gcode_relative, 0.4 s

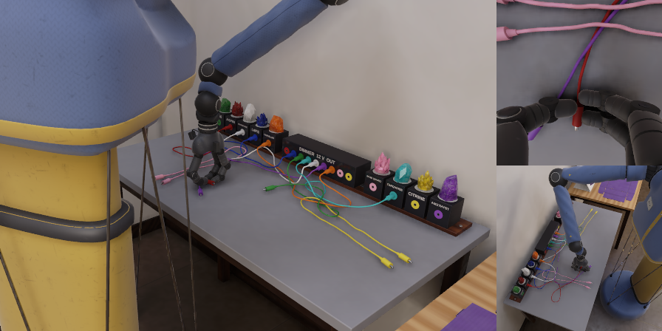R 513 -50 3, 0 1 -100, 89 -47 0, 2, tips 0 -14 157, 15 8 160, -15 13 160. Base. Camera -837 -649 723, 86 30 -41, 34 -94 2

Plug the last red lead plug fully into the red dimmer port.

G91 G1 X3.1 Y-2.2 Z40.8 A0.4 B0.8 C-8.6 S0.0
